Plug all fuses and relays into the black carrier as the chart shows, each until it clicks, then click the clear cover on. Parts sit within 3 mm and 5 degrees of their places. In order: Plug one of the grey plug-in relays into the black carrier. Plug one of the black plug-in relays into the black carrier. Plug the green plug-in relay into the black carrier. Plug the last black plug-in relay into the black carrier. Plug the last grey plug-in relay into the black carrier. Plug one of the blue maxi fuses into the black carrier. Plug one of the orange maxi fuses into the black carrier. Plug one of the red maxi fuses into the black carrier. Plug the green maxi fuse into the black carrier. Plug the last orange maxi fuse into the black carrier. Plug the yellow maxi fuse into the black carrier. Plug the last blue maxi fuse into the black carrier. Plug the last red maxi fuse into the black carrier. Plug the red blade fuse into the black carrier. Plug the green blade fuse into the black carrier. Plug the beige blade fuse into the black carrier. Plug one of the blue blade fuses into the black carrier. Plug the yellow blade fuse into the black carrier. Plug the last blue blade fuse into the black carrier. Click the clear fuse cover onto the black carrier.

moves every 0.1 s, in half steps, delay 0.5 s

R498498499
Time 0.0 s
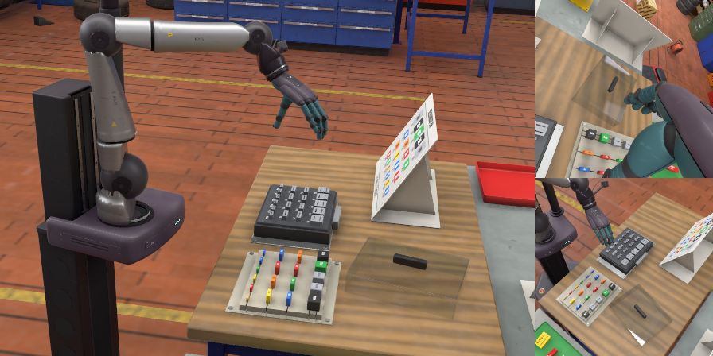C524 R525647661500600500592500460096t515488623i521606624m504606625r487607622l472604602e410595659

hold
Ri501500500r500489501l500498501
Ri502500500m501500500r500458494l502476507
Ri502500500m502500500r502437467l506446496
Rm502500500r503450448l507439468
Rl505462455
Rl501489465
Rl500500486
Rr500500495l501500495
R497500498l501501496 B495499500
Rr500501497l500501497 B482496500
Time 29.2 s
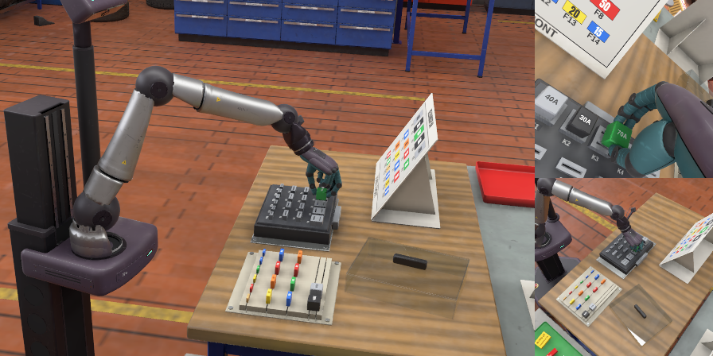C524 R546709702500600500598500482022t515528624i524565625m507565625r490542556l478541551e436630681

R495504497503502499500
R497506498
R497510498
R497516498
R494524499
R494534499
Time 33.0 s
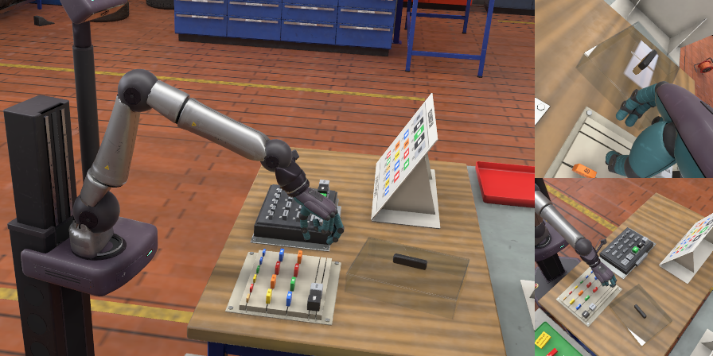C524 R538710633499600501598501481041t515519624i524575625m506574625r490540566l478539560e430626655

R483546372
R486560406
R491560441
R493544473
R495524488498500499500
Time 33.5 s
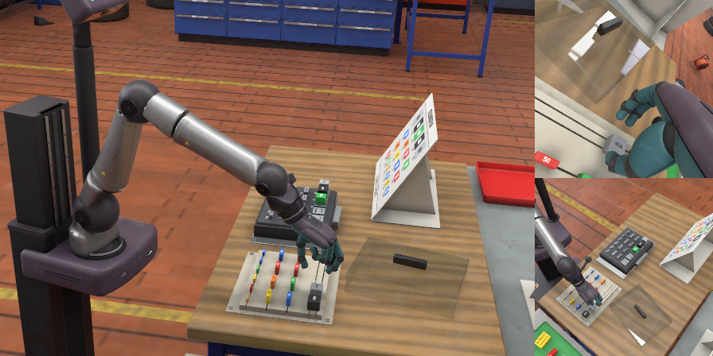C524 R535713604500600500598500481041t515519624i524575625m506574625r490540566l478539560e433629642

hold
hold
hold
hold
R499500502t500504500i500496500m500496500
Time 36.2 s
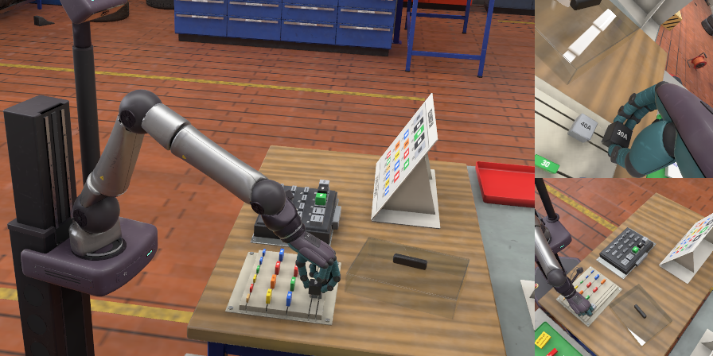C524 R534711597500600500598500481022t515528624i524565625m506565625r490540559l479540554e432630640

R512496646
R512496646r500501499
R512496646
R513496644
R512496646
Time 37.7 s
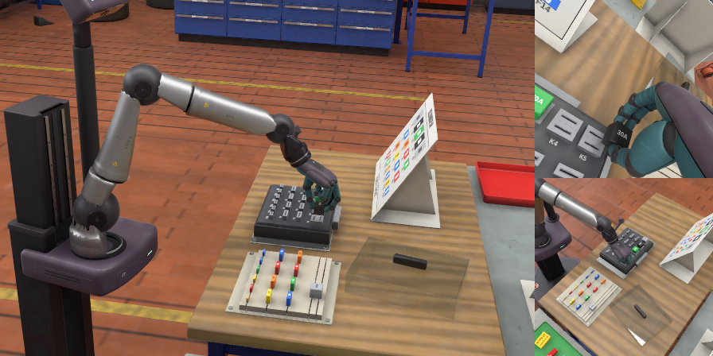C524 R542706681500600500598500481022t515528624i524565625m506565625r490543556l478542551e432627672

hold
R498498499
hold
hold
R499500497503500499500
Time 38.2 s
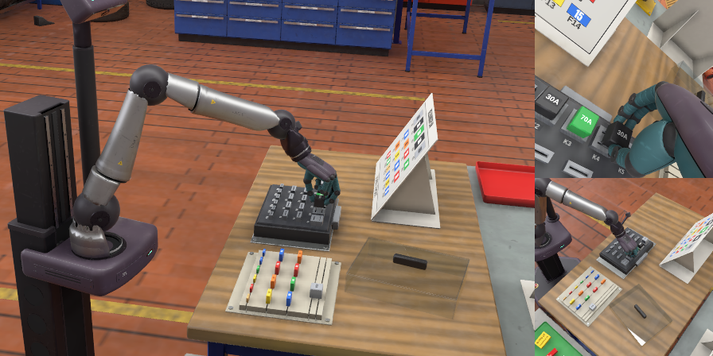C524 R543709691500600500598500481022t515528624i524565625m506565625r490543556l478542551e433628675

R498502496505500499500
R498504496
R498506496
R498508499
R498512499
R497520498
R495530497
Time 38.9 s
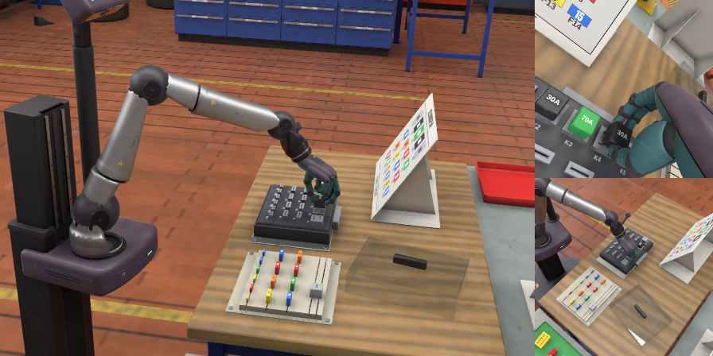C524 R543710691500600502598500481022t515528624i524565625m506565625r490543556l478542551e434628675

R494540499
R494542499
hold
R495528497
R498510499
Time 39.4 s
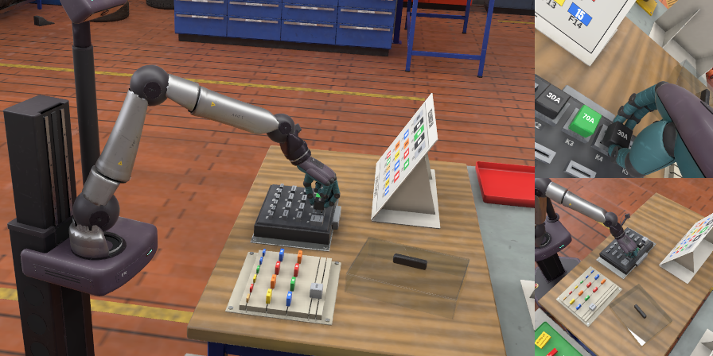C524 R543711690501600502598500481022t515528624i524564625m506565625r490543556l478542551e434628675

R498504499
hold
hold
hold
hold
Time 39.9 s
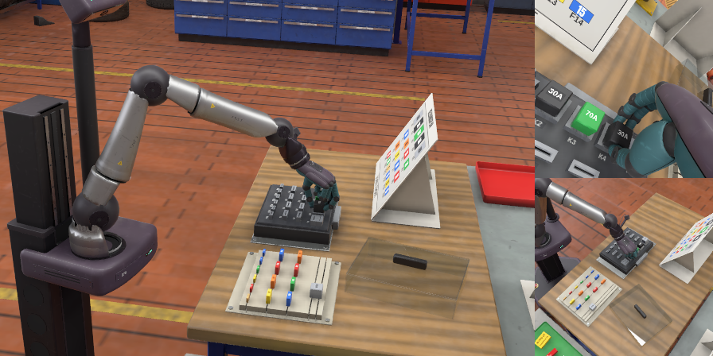C524 R543713691502600502598499481022t515527624i524564625m506564624r490543556l478542551e434628675

R498504499t501516496i499493498m500493498
R498498499t499500500i500499500m500499500
R498480499t500498500i500502500m500502500
R497460494t500496500i500504500m500504500
R495446474t500493500i500509500m500509500r500499502l500499501
R493446445t500493500r500498506l501497503
R489466408t500496500r500499505l501498505
R488486379499500502500t500499500r500499503l500499503
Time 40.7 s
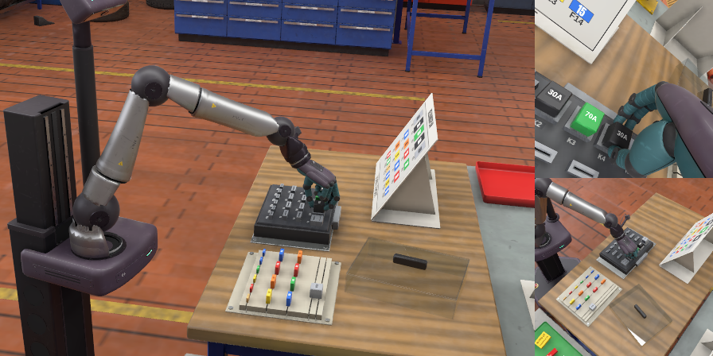C524 R543713691500600502598500481026t515525624i524565625m506565625r490543556l478542551e434628675

R484498358r500500502l500500502
R483504351r500500502l500501503
R483506348498500499500r500500502
R483508348r500500502l500500503
R484510346r500500502
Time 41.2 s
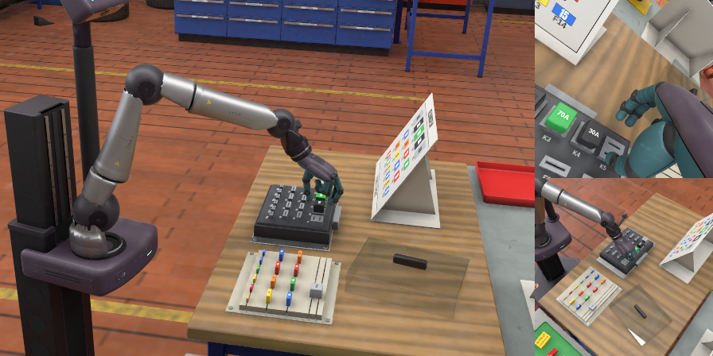C524 R542705679500600502598500481041t515518624i524574625m506574625r490541561l479539555e431626670

R484508346r500500502
R484508346r500500502l501500501
R484508346
R483514348
R483520351498500499500
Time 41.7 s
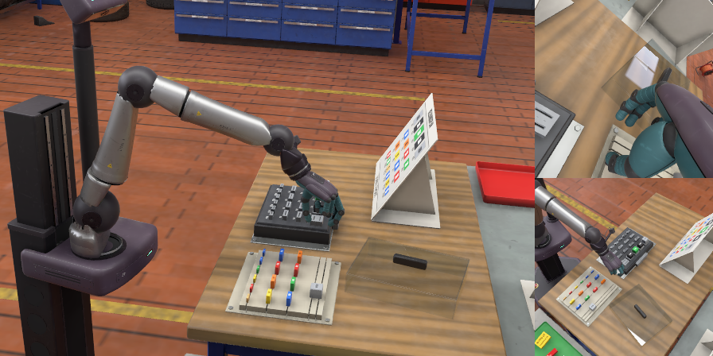C524 R540706650500600501598500481041t515518624i524574625m506574625r490541564l478539559e429625660

R483542363
R486566382
R489578417
R493572449
R495550476
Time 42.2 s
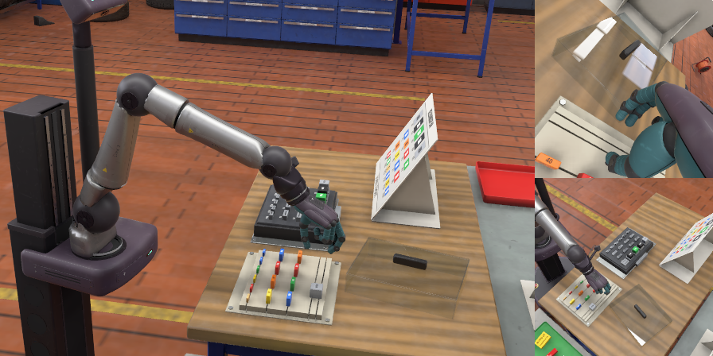C524 R537709620500600501598500481041t515518624i524574625m506574625r490541566l479539560e431627649

hold
hold
R497502501499500502500
R497500501
hold
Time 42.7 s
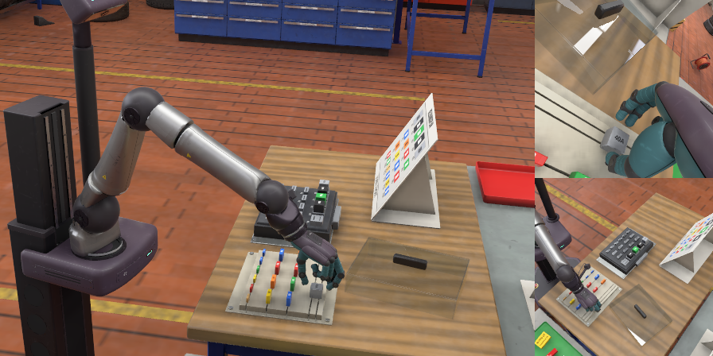C524 R536722604500600500598500481041t515518624i524574625m506574625r490541566l479539560e435631639

hold
Rt500505500i500495500m500496500
hold
Ri500495500m500496500
Rt500504500i500495500m500496500
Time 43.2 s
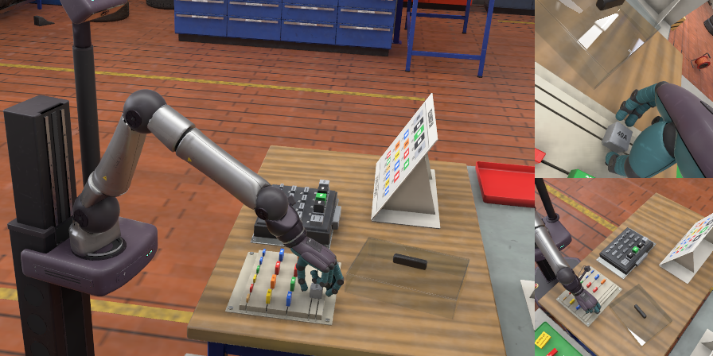C524 R535723603499600500598500481041t515518624i524574625m506574625r490541566l479539560e436632638

Ri500495500m500496500
Rt500503500i500495500m500496500
Rt500504500i500495500m500496500
Rt500499500i500501500m500496500
Rt500501500i499498500m500499500
Rt501513497i499493498m500495498r500500499l500500498
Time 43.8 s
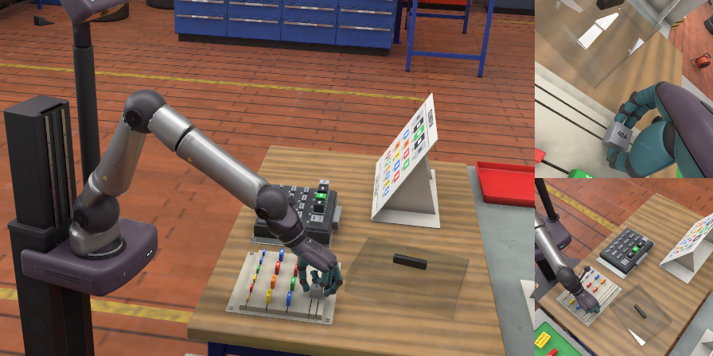C524 R535723603499600500598501481029t515524624i524567625m506569625r490541566l479539560e436632638

Rt502525493i498487496m500491496r500500497
Rt503531488i498484494m499487494l501500497
R497496501t503530489m499487494r500500497
R497480501t504530489i498483494m499485494r500500497l501501497
R497462505
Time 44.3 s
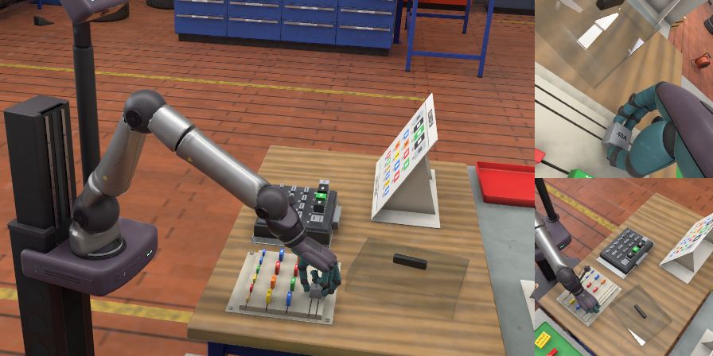C524 R536723603499600500598500481026t515524624i524565626m506565625r490541566l479539560e436632638

R500448528i497483494r500500497l500500498
R502446557l500500498
R505454591m499486494r500501497l500500498
R508466616
R508476632r500501498l500501498
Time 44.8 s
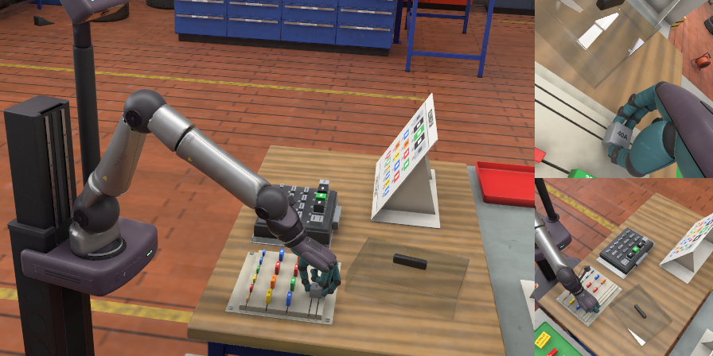C524 R535722603499600500598501481022t515527624i524564625m506565625r490541561l479540556e435631639

R508480640
R507480641
R509480642r499501499l500501499
R507482641
R507482641
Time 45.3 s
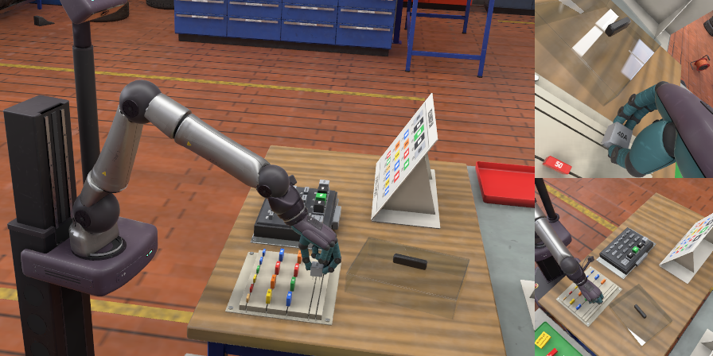C524 R536714618499600500598501481022t515527624i524564625m506564625r490541558l479540553e432627649

R507480641
R507480641
R508482637
R507486630
R506498601
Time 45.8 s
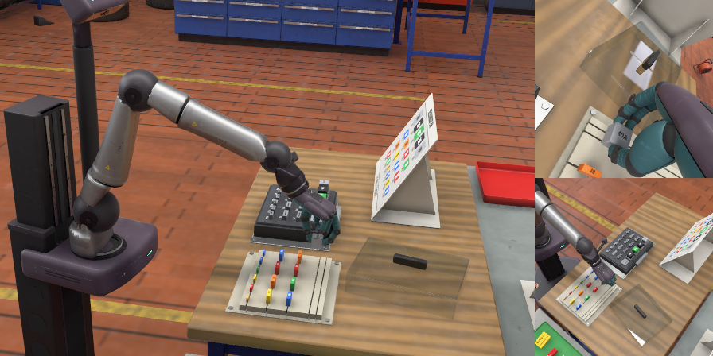C524 R539710646499600500598501481022t515527624i524564625m506564625r490542556l478542551e429625660

R504510572
R500514539
hold
hold
hold
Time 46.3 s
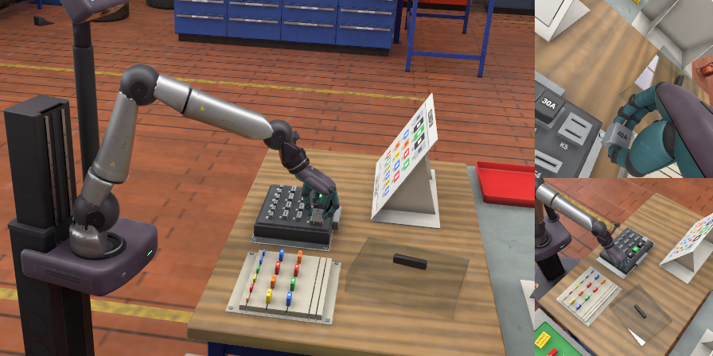C524 R541707672499600500598501481022t515527624i524564625m506564625r490542556l478542551e430626669

hold
R498500499
hold
R498502499
R498504499
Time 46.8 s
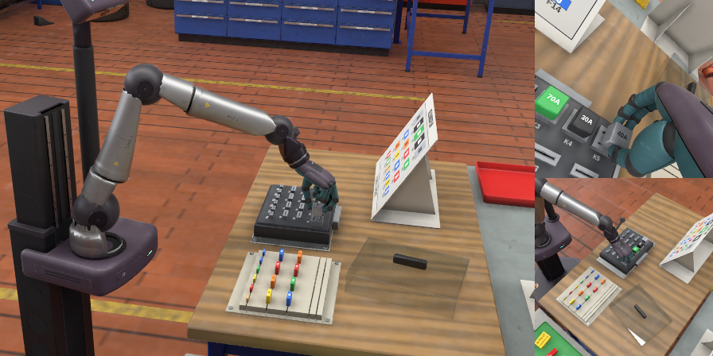C524 R541709679499600500598501481022t515527624i524564625m506564625r490542556l478542551e431626671

R498508499
R497510498
R497516498
R495524497
R494536499e508506514
R492542498500500500500
R492540498
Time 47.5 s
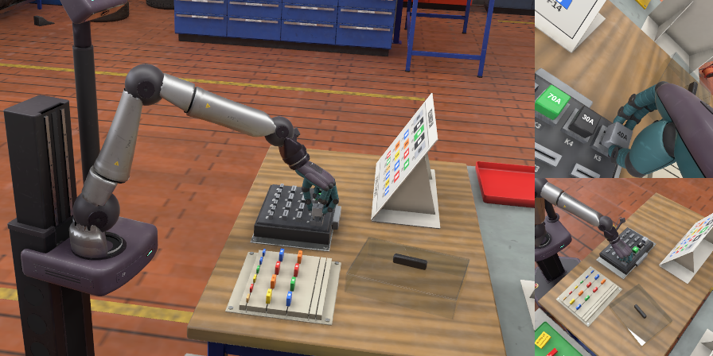C524 R541710680499600500598501481022t515527624i524564625m506564625r490542556l478542551e432627671

R494534499
R497518498
R498506499
R498504499
hold
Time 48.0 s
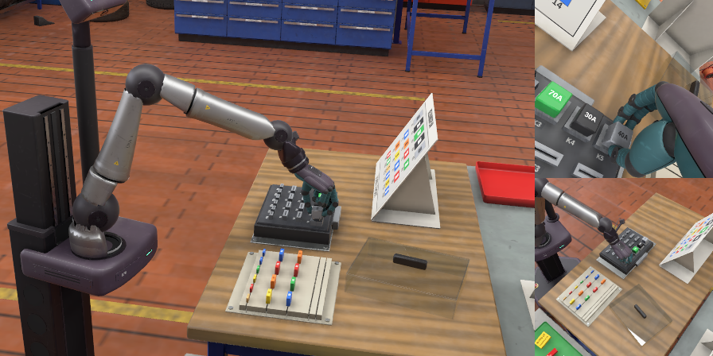C524 R541712679501600500598499482022t515527624i524564625m506564624r490542556l478542551e432627673

hold
hold
R498504499t502524492i498488496m500490496
R498498499t501508498i499496499m500496499
R498484499t500499500i500501500m500501500
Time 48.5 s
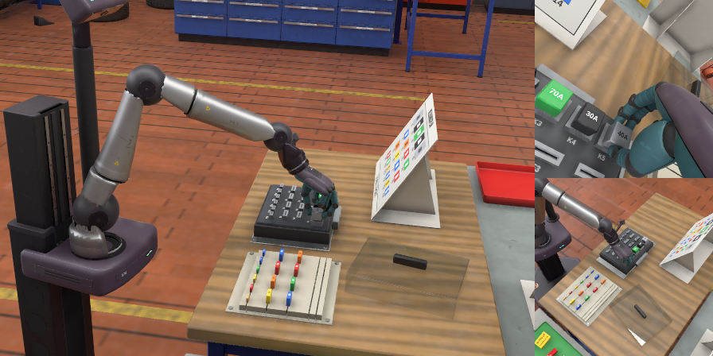C524 R541713679500600500598500481022t515527624i524564625m506564624r490542556l478542551e432627673

R495466497
R488446486t500501500
R474434469499500497500t500503500r500498510l501497509
R457442440499500497500t500508498i500496499m500497499r500498509l501497508
R440456416499500497500t501513497i499494499m500495499r500500504l501499504
R430468398t500499500i500501500m500501501r500500502l500500502
R422476392499500497500t500496502
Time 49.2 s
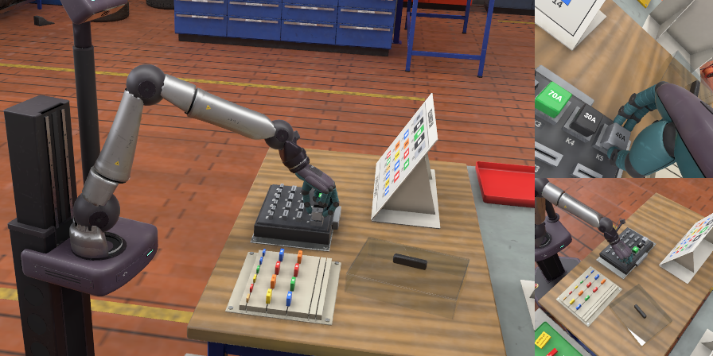C524 R541709679500600500598500481026t515525624i524566625m506566625r490542556l478542551e431626672

R420488391m500503501r500500502
R423506394499500497500r500500501
R432538407499500497500
R444572421
R459600443499500497500
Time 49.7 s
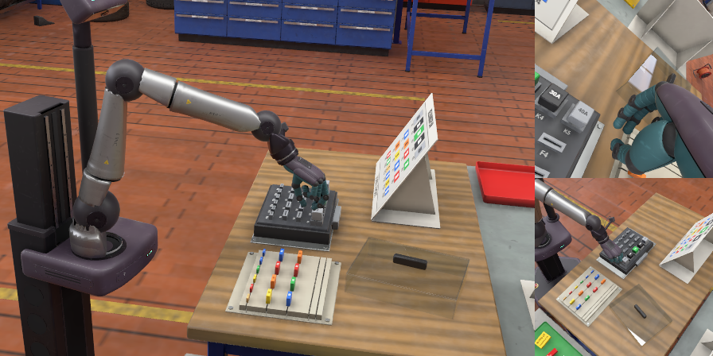C524 R531701664502600499598498481019t515530624i523564625m506565625r490540565l479539559e418622666

R473612463
R483602478
R491580488
R494550494
hold
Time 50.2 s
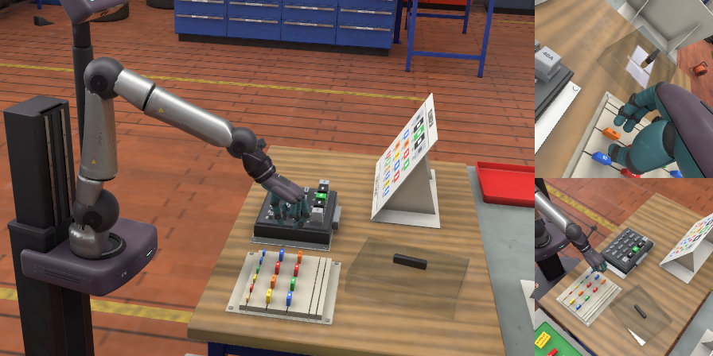C524 R519709646503600499598497482022t515528625i523565625m506565625r490540566l478539560e410621662

hold
hold
hold
hold
Rt500507499i500496500m500495500
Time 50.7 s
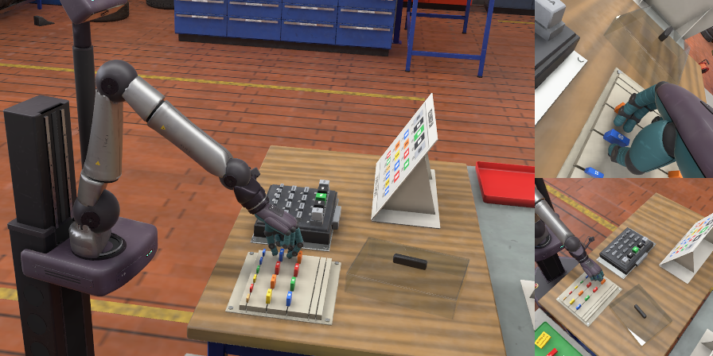C524 R517724644504600499598496482022t515528625i523565625m506565625r490540566l478539560e417622661

R497498498
Rt500506500i500496500m500495500
Rt500504500i500496500m500495500
Rt500503500i500496500m500495500
R497498501t500504500i500496500m500495500
Rt500499500i500495500m500500499
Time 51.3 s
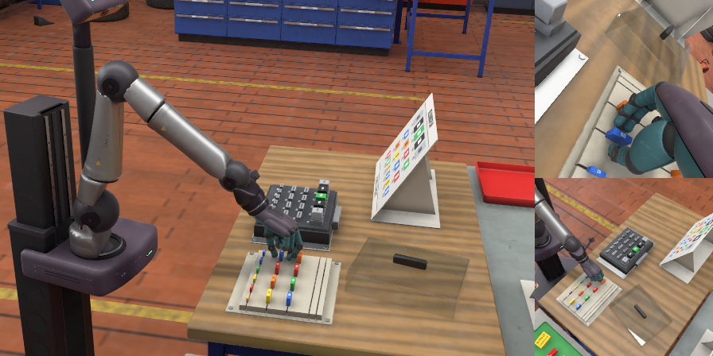C524 R517724644504600499598496481017t515531624i523563625m506563625r490540566l478539560e417622661

Ri500495500
Rt500507498i500498499m500496499
Rt502519494i499495497m499491497r500500498l501501498
Rt503528489i498491496m499487495r500500497
Rt503528488i497488495m499487493l501500497
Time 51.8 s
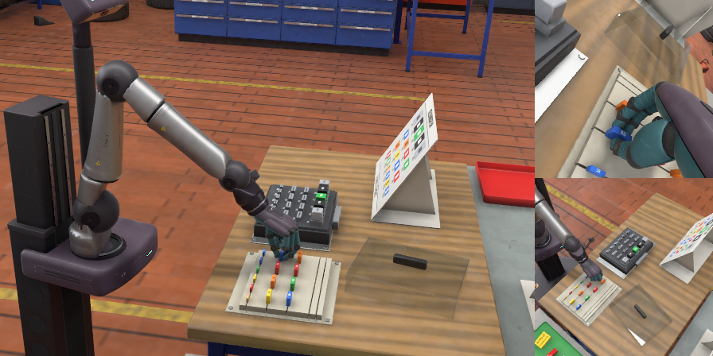C524 R517724643504600499598496481007t515536625i524558625m506557626r490540566l478539560e417622661

R498488499m499486493r500500497l500500498
R498470499r500500497l500500498
R500446507l500500498
R505422524t503526488r500500497l501501498
R511416553
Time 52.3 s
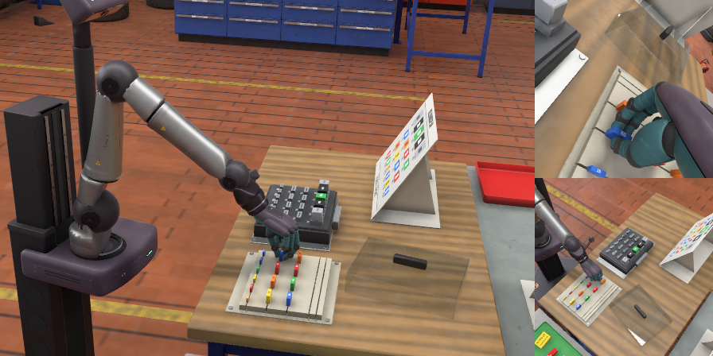C524 R517724644504600499598496482004t515538624i524556625m506556625r490540564l479540558e417622661

R519426583r500501497l500501498
R525448607
R529470624r500501498l500500498
R531484632
R532492635i498487495r500501499l500501498
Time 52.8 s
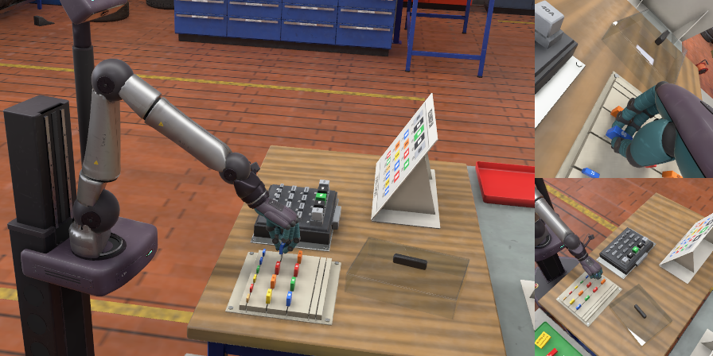C524 R517716646504600499598496482003t515538624i523557625m504555625r490540560l479540554e411621662

R533494638
R533496638
R531496637t502525489m501486493r500501499
R532496635501500498500
R532496635
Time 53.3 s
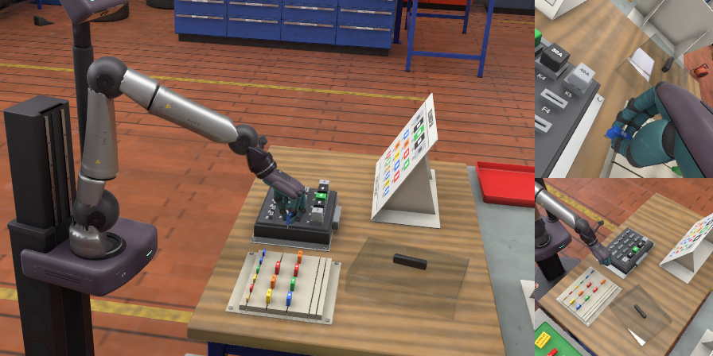C524 R523708667504600499598496482003t515538624i523557625m504555625r490541557l478541552e413621666

R532496635
R530496634
R530498631
R525504612
R518514585
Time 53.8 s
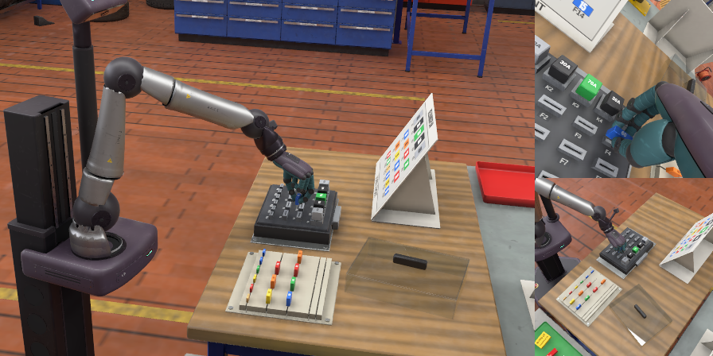C524 R530707694504600499598496481003t515538624i523557625m503555625r490543556l478542551e422624674

R509518552
R504514525
hold
Rt501525489i498487494m502486492
hold
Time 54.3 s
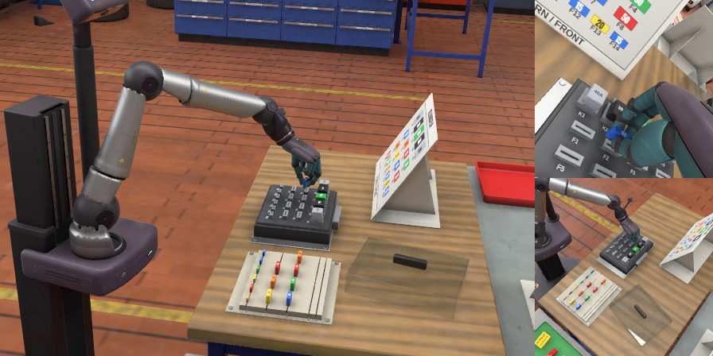C524 R536707719504600499598496481003t515538624i523557625m503555625r490543556l478542550e431629685

hold
R497500501497494498500m499487493
R496502502494490499500
R496504502494490499500
R497504501
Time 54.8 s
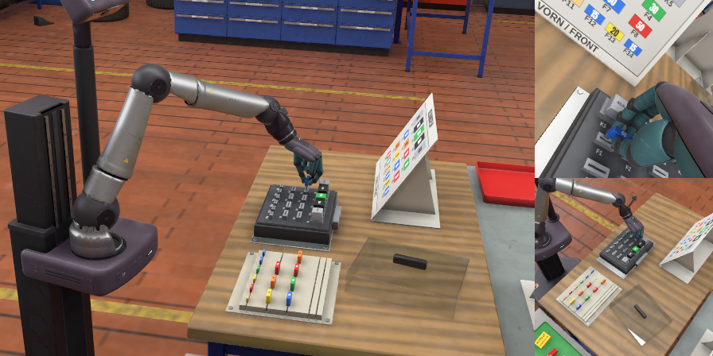C524 R537710724504600499598496481003t515538624i524556625m506555625r490543556l478542550e433631687

R498508499
R497510498
R497518498
R495526497
R495536497t502526489i497490496
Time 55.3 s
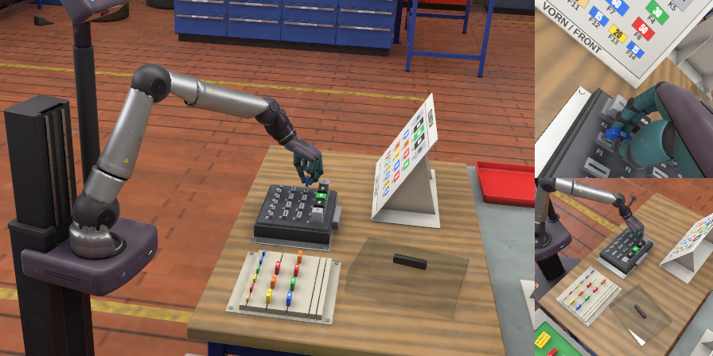C524 R537710724505600497599495486003t515537624i524555624m509556625r490543556l478542550e433631687

R494544499
Rt503527488
R497528498
R497512498
R500504500
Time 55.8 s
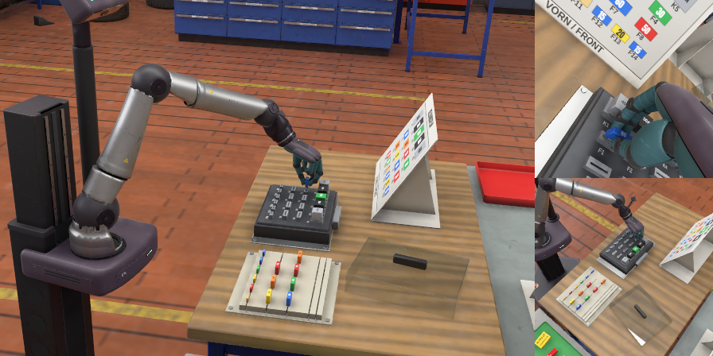C524 R537711724506600496599494486003t515537624i524555624m509555625r490543556l478542550e433631688

hold
R500504500
hold
hold
R498502499t502520492i499491497m497490496
